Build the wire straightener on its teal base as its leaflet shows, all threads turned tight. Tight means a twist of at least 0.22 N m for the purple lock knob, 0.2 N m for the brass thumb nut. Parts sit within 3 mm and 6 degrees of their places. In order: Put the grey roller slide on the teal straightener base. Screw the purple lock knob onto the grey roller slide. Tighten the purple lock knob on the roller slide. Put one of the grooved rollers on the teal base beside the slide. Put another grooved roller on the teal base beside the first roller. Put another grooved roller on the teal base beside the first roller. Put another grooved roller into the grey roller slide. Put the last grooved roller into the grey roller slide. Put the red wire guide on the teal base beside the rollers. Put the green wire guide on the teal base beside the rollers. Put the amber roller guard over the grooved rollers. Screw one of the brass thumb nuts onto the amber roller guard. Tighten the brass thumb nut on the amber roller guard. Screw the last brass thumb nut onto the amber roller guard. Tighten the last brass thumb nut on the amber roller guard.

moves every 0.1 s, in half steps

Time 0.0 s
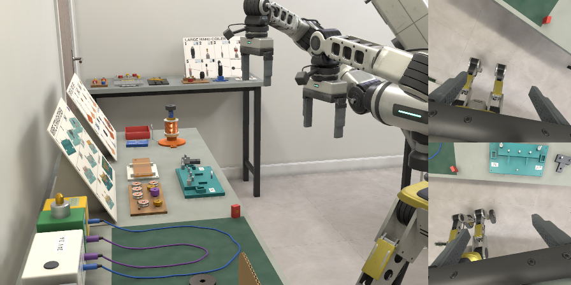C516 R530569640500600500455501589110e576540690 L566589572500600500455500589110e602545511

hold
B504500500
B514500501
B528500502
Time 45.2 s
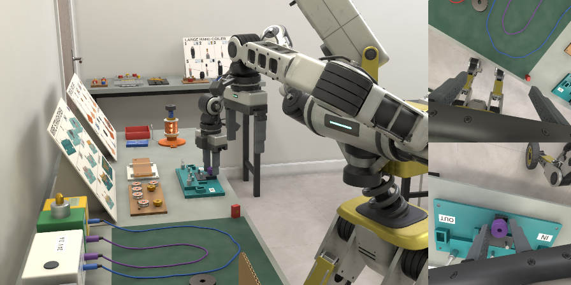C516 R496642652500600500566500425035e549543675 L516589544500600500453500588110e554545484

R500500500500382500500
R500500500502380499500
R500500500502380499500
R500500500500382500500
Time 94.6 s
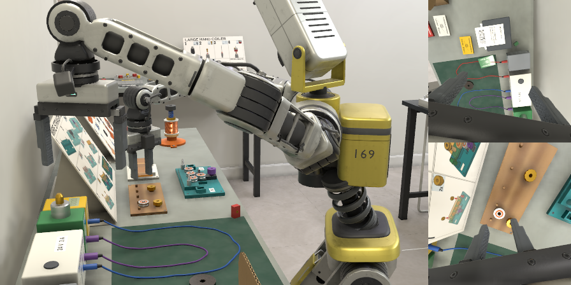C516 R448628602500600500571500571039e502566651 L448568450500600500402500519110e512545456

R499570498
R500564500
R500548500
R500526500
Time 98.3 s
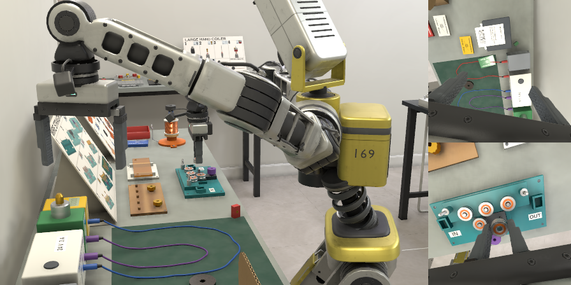C516 R486634655500600500484500599029e549573692 L448568450500600500402500519110e512545456

R502526503
hold
hold
R500500500
R499504498
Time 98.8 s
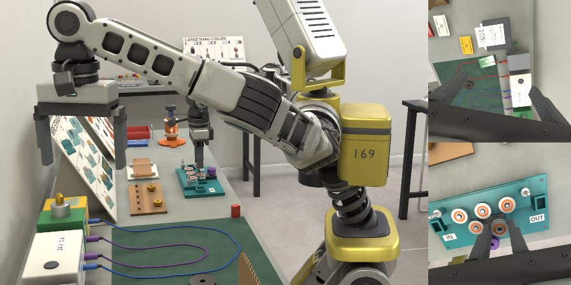C516 R487638656500600500484500599029e549574692 L448568450500600500402500519110e512545456

R498508497
R499510498
R500510500
R500510500
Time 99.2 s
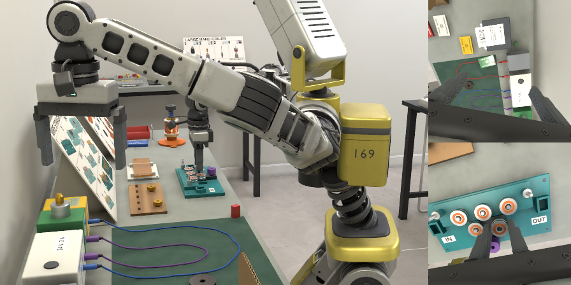C516 R486640656500600500484500599029e548575692 L448568450500600500402500519110e512545456

R500510500
R500510500
R500510500
R500510500
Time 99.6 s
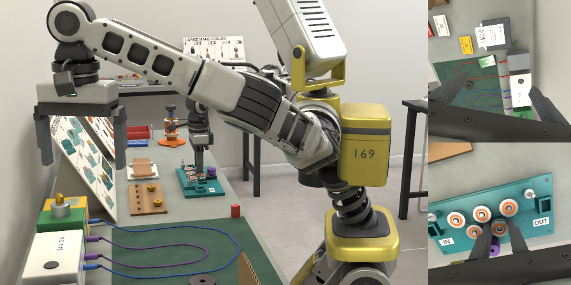C516 R487642656500600500484500599029e548576692 L448568450500600500402500519110e512545456

R500510500
hold
hold
R500502500500500500510
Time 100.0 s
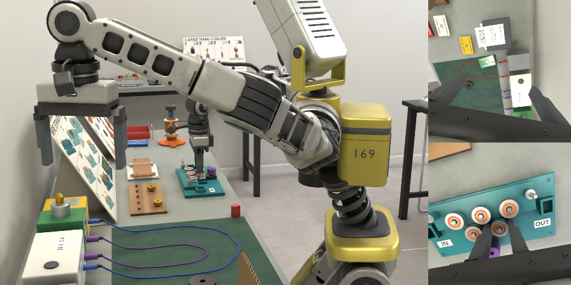C516 R487643656500600500484500599029e548576692 L448568450500600500402500519110e512545456

R500502500500500500505
hold
hold
R499496498
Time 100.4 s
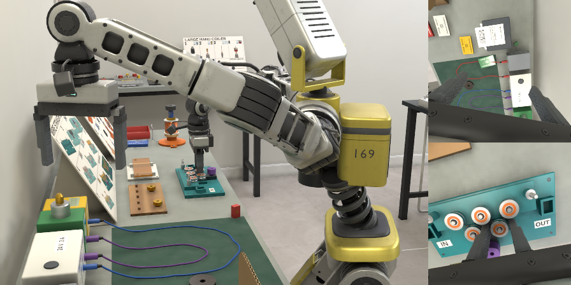C516 R487644656500600500484500599034e548576692 L448568450500600500402500519110e512545456

R499478498
R499456498
R503430490
R509418476500504500500
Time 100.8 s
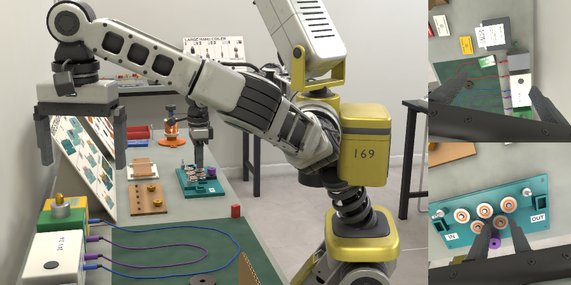C516 R487637655500600500484500599034e549574692 L448568450500600500402500519110e512545456

R520434446500524500500e487472492
R528460417500544500500e474472489
R533482403500552497500
R537494398499552498500
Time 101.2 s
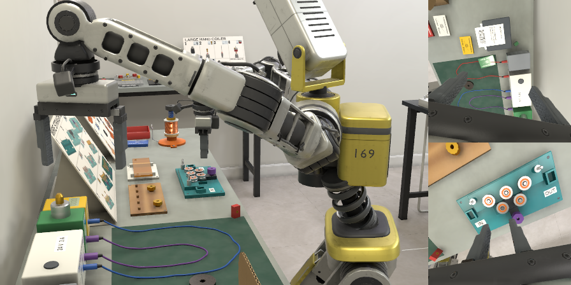C516 R491625642499600500505500600034e544568690 L448568450500600500402500519110e512545456

R536500397500552500500
R534502395500550500500
R534502395497550500500e430472455
R536500397497550500500e428468446
